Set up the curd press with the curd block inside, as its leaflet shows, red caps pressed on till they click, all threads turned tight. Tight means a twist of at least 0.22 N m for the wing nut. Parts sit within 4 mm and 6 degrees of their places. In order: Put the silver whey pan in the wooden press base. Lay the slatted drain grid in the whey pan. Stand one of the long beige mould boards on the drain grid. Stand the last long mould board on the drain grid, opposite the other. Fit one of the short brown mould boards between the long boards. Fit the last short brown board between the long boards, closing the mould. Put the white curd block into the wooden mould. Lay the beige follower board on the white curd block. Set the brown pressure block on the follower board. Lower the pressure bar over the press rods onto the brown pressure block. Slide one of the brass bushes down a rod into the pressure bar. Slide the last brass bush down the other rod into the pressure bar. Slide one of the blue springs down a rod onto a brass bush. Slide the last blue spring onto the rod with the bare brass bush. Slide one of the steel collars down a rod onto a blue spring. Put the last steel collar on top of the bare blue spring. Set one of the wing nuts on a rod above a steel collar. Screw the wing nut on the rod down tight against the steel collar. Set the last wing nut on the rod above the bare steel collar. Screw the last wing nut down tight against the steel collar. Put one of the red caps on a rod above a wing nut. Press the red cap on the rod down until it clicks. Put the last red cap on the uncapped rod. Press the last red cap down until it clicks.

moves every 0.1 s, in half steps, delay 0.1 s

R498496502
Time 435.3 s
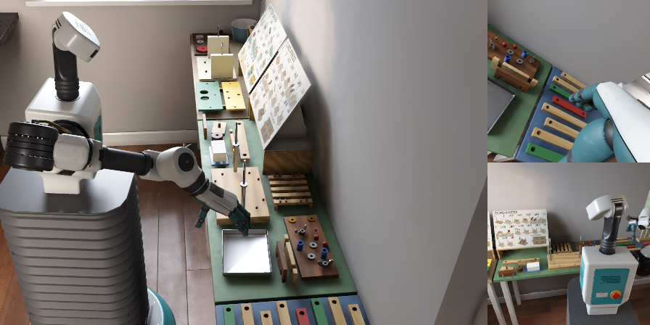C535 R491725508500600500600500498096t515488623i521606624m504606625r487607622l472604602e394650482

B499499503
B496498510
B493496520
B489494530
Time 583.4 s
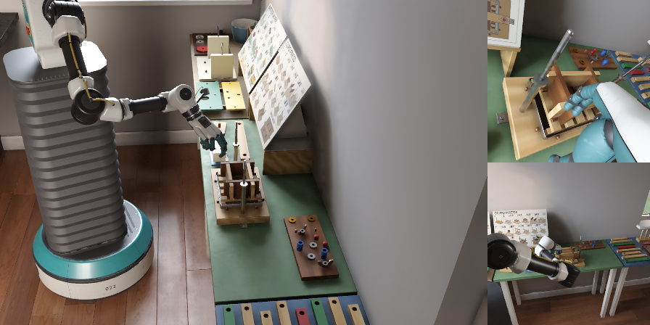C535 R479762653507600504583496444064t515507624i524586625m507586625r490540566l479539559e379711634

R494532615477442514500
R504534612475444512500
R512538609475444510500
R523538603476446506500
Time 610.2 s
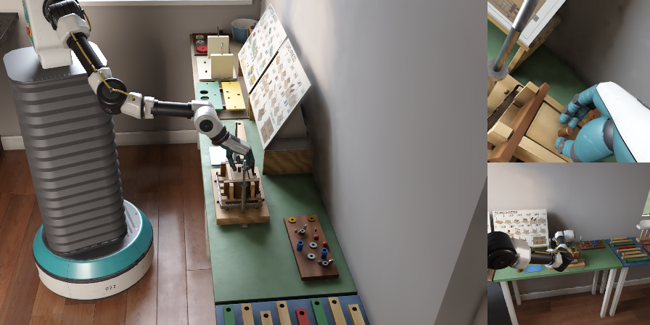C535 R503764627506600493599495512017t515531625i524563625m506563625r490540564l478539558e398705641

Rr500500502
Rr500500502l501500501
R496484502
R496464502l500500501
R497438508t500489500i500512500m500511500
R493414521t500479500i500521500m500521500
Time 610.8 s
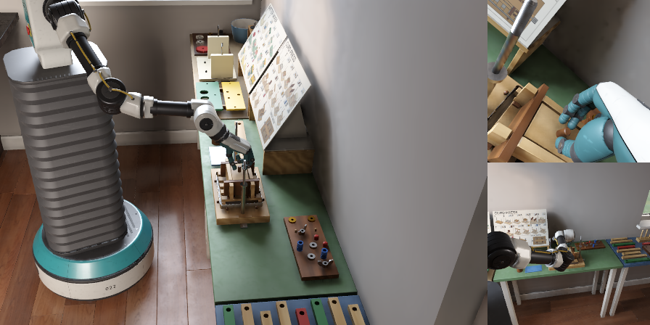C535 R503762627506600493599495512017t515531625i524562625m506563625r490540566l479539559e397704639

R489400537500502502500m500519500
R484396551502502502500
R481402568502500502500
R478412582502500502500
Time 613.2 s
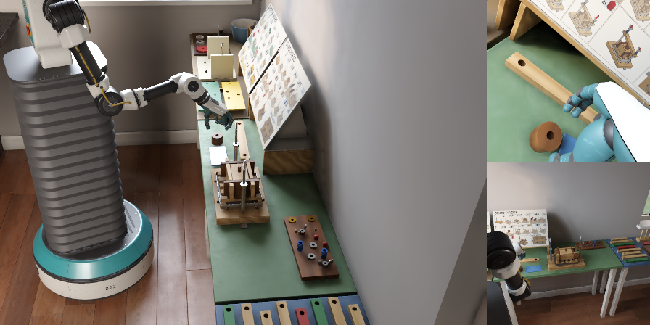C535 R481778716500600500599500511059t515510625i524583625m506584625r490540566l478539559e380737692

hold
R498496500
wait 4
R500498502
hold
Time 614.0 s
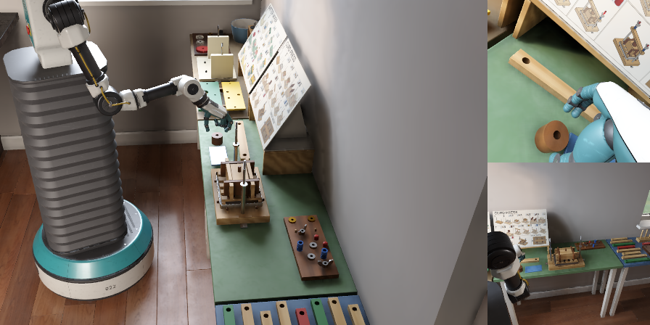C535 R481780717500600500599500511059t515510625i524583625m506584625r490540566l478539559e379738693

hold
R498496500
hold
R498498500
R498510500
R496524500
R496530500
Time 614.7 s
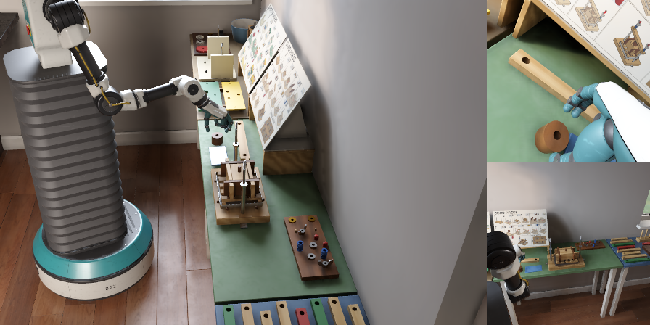C535 R481781717500600500599500511059t515510625i524583625m506584625r490540566l478539559e380738693

R496528500
R496526500
R496522502
R498512502
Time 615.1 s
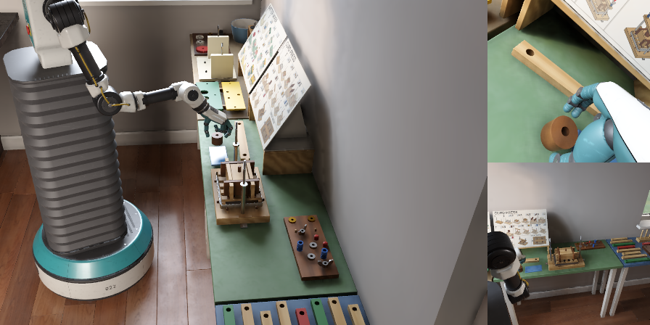C535 R480787717500600500599500511059t515510625i524583625m506584625r490540566l478539559e379738693

hold
hold
Rt500505500i500495500m500495500
hold
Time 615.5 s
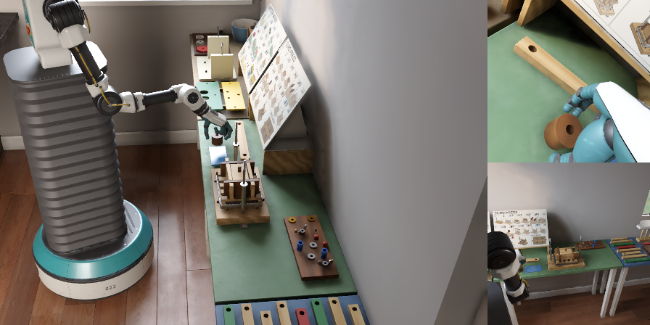C535 R480789717500600500599500511059t515510625i524583625m506583625r490540566l478539559e379738694

Rt500505500i500495500m500495500
Rt500504500i500495500m500495500
Rt500504500i500495500m500495500
Rt500504500i500495500m500495500
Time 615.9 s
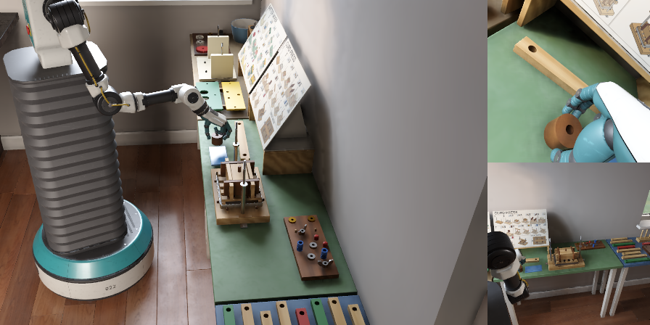C535 R480789717500600500599500511046t515516625i524577625m506577625r490540566l478539559e379738694

Rt500504500i500495500m500495500
Rt500505500i500495500m500495500
Rt500500499i500495500m500500499
Rt500505499i500499500m500498499r500500499
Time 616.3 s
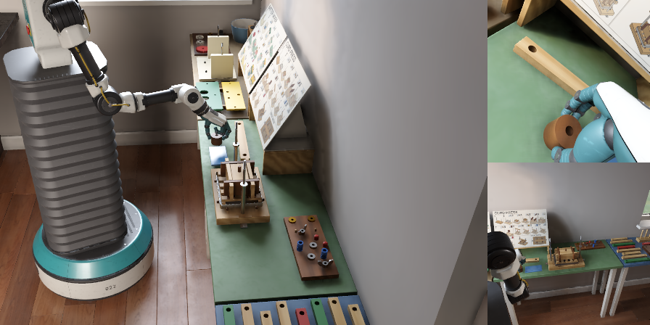C535 R480789717500600500599500511040t515517625i524571626m506573626r490540566l478539559e379738694

Rt501510498i499498499m500496498r500500497l501500498
Rt501512498m500495499
Rt501508499m500496499r500500497l501500497
Rt500508499i500496499m500495499r500500497
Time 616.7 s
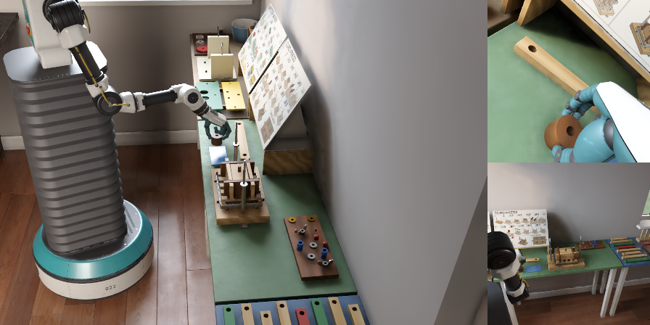C535 R480789717500600500599500511038t515520624i523572625m506573625r490540563l479539557e379738694

Rm500494499r500500497l501500498
Rt500509499r500500497l500500498
Rr500500497l500500498
Rl500500498
R494488498t500510499r500501497l500501498
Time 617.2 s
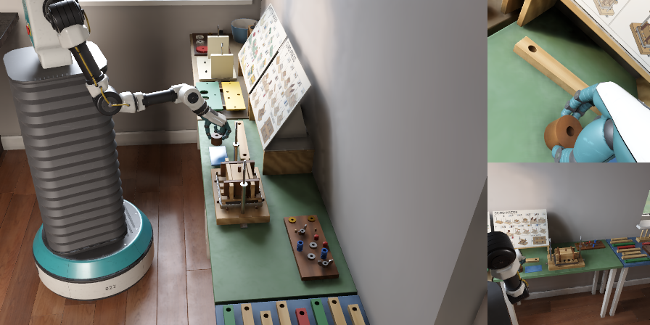C535 R480789717500600500599500511037t515519624i524571625m506572625r490540560l479540555e379738694

R486472495l500501498
R474460476l500501498
R462456447t501510498m500494498r499501499
R460458417t501511498i499496500m500493498l500501499
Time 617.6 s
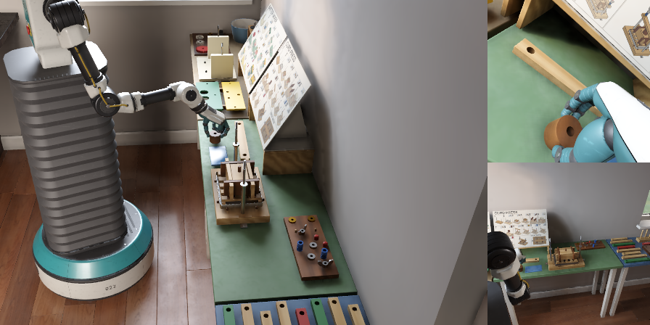C535 R477784714500600500599500511037t515520625i524571625m506573625r490541557l478541552e375739687

R473454400r499501499
R491450396r500501499
R503450398i499495499
R509450397
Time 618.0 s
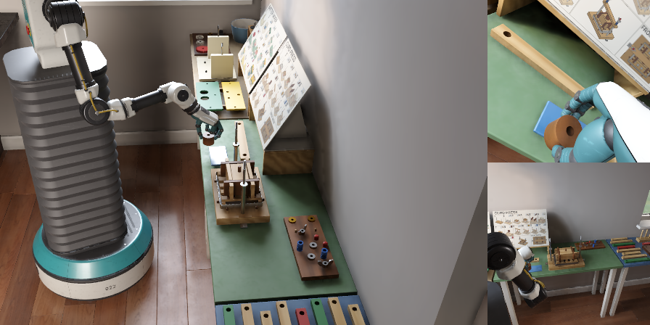C535 R473777696501600500599499511037t515520625i524571625m507572625r490542556l478542551e373736669

R513450397
R519450398
R523452398
R527452396
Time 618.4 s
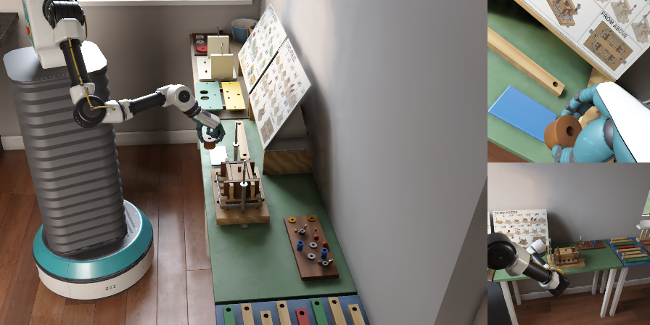C535 R476766673500600500599500511037t515520625i523571625m507572625r490542556l478542551e378714637

R529454398
R533454397
R539456399
R545458401
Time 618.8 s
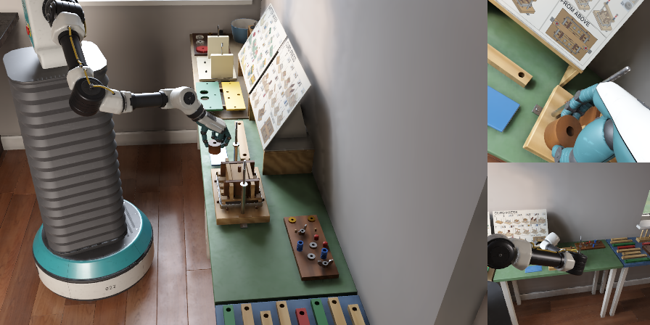C535 R482759655500600500599500511037t515520625i523571625m507572625r490542556l478542551e383694624

R551460402
R556468412
R555480430
R553492450
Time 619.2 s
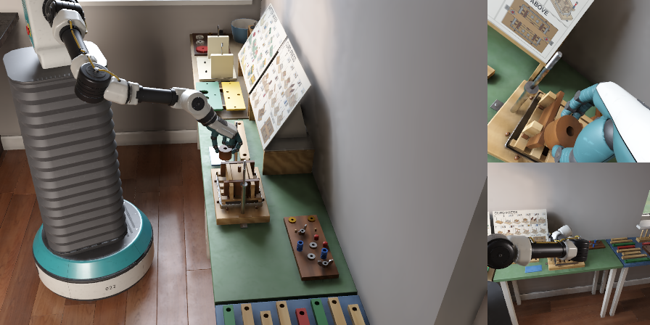C535 R494752633500600500599500511037t515520625i523571625m507572625r490542556l478542551e391689626

R546500471
R539506487
R522506498
hold
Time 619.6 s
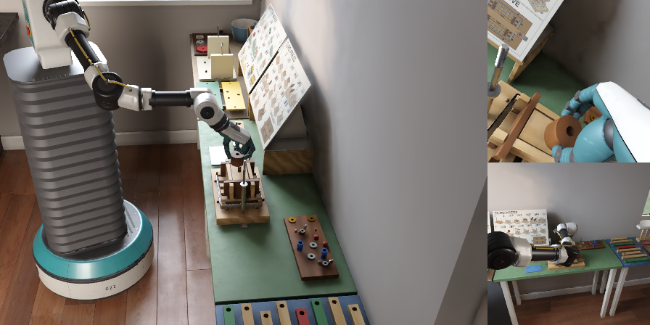C535 R502752627500600501599500511037t515520625i523571625m507572625r490542556l478542551e398697635

Rt499511498i500496499r500501500
hold
hold
hold
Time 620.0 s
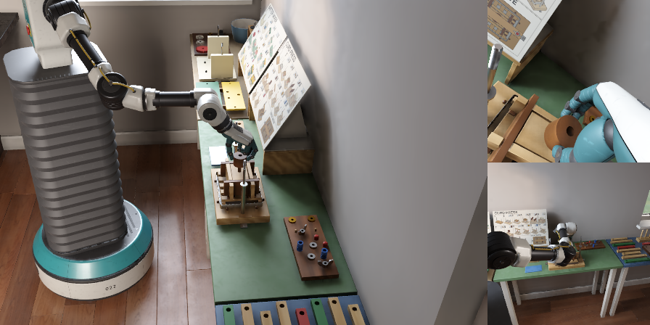C535 R503753627500600500599500511037t514520624i524571625m507572625r490543556l478542551e400698637

hold
hold
R496494504
hold
Rt502511498
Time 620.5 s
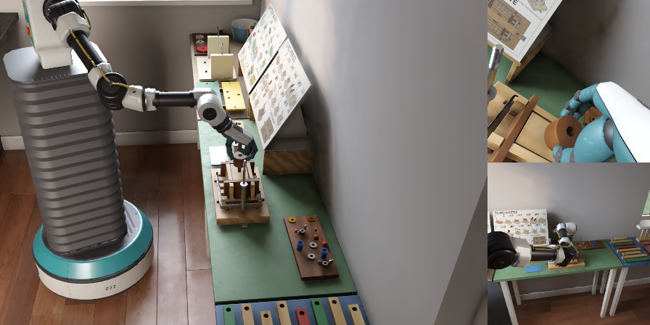C535 R503752627500600500599500511037t514520624i524571625m507572625r490543556l478542551e400698637

hold
hold
R496498502
R494500502
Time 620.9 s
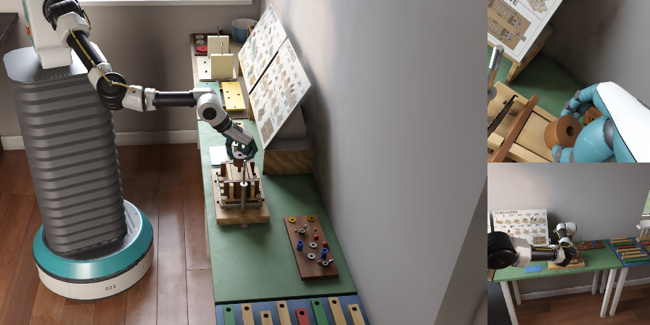C535 R503752627500600500599500511037t515520624i524571625m507572625r490543556l478542551e400698637

R494504504498500498500
R494506504
R496506502
R496506502
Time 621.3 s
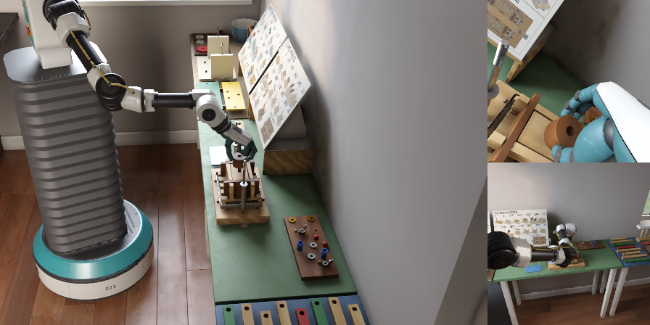C535 R503754628501600499599499511037t515520624i524571625m507572625r490543556l478542551e399699637

R498506502
R496506502
R498504502
R496506502
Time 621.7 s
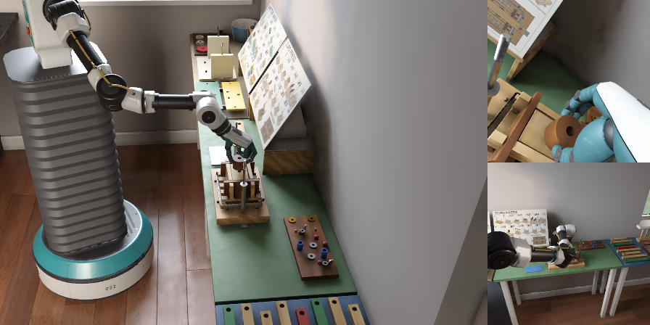C535 R503756627501600499599499511037t515520624i524571625m507572625r490543556l478542551e399700638

R496504502
R496500502
hold
hold
R498504502
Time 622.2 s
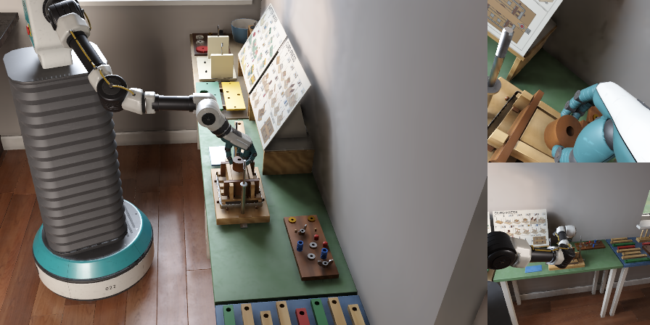C535 R503757627501600499599499511037t515520624i524571625m507572625r490543556l478542551e399701638

R498512502
R496514502
R496510502t500508498i499497499m499494498
Rt500503500i500499500m500498500
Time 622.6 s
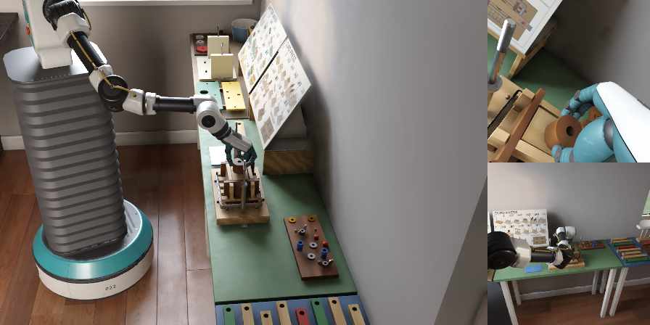C535 R503760627501600499599499511037t515520624i524571625m507572625r490543556l478542551e400702640

Rt500499500i500501500m500501500
Rt500497500i500504500m501504500
Rt500495500i500505500m500505500
Rt500494500i500507500m500507500r500498503l501498502
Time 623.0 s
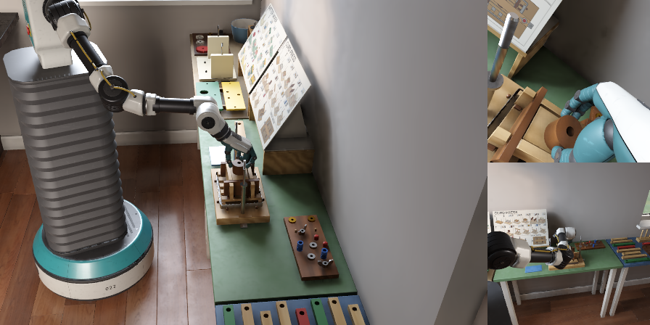C535 R503761627501600499599499511040t515518624i524572625m506574625r490543556l478542551e400702640

Rt500497500m500504500r500499503l501498506
R498496502m500502500r500498507l500499504
Rr500500504l500499503
Rr500500504l500500502
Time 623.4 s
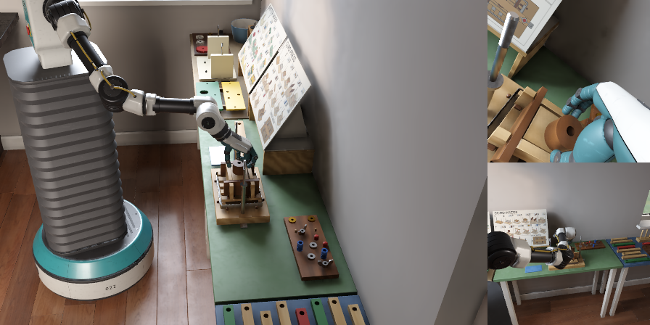C535 R503761627501600499599499511051t515513624i524579625m507580625r490542560l479540555e400703640

Rr500500502
Rr500500502l500500502
Rr500500502
Rr500500502l500500502
R496484502r500499501
R496466502r500499501l501500501
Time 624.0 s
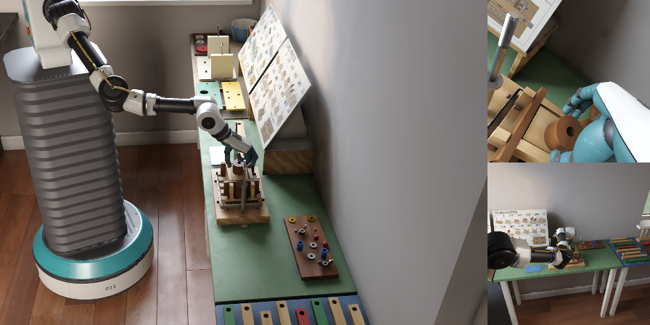C535 R503761627501600499599499511051t515513624i524579625m507580625r490541565l478539559e400702640

R497446516t500504500i500499500m500498500r500499500
R495434540t500508499i499496500m500496499r500500498l501500499
R493432569t500503500i500499500m500498500r499500500l500499500
R490436591t500499500m500501500r500500501
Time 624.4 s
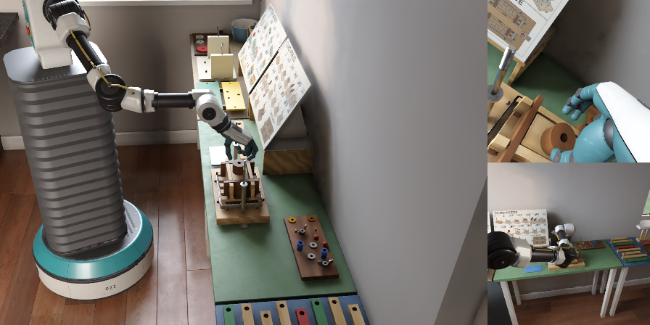C535 R503752631501600499599499511046t515517624i524578625m507578625r490540566l479539559e398699636

R487444605m500502500r500500501l500500501
R484452611
R482464614
R478472616502500502500t500499500
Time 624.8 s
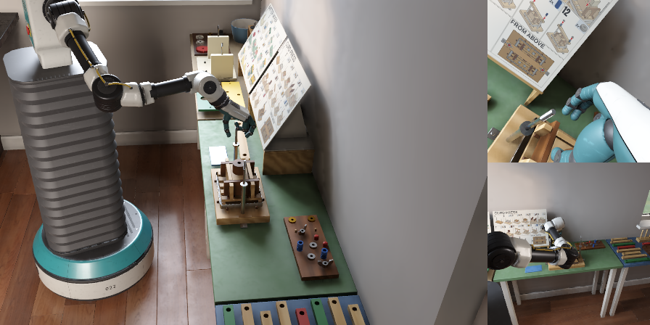C535 R501741650501600498599499511047t515516624i524578625m507579625r490540566l479539560e396700635

R476482616
R474492616
R474502618
R474510616500502500500
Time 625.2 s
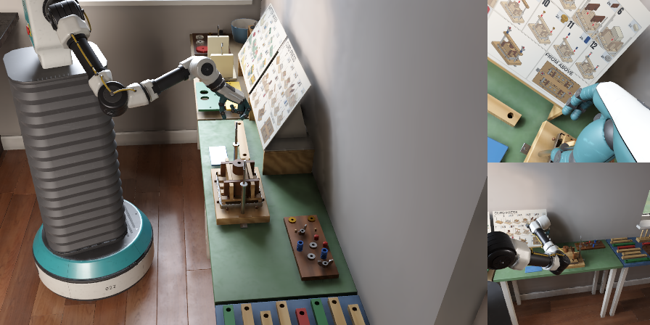C535 R496738673500600499599500510048t515515624i524578625m507579625r490540566l479539560e397711646

R474520616
R476532614
R479544608
R483556601
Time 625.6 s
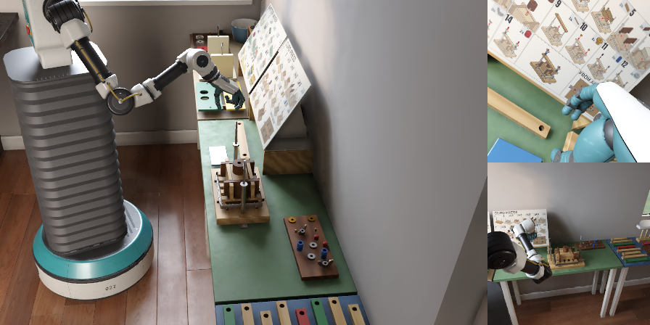C535 R491743698500600500600500509048t515515624i524578625m507579625r490540566l479539560e396728676

R488568593
R498580582
R512590563500500500500
R525600544
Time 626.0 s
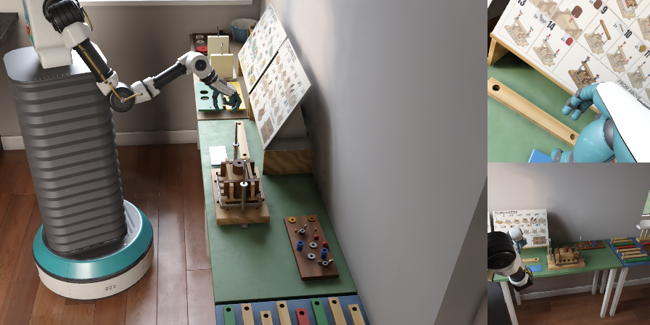C535 R489756714500600499600500509048t515515624i524578625m507579625r490540566l479539560e392732692

R538600521
R546592503
R547574491502502498500
R537550485
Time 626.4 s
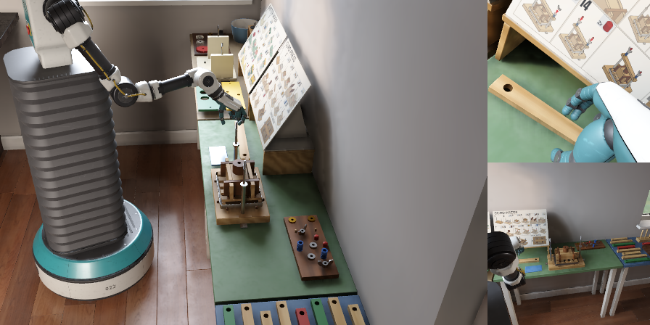C535 R497778720499600499600501510048t515515624i524578625m507579625r490540566l479539560e396729700

R523528486
hold
hold
hold
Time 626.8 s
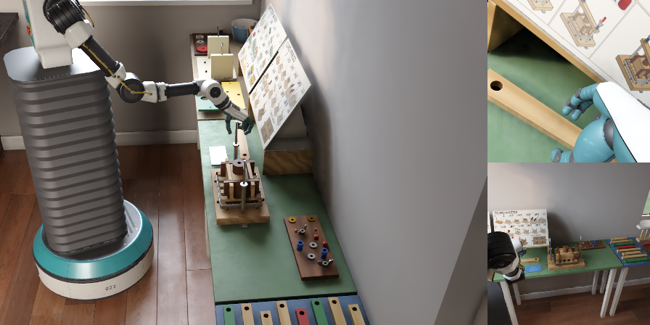C535 R502784718500600500600500509048t515515624i524578625m507579625r490540566l479539560e399728700

hold
hold
hold
R500496498
hold
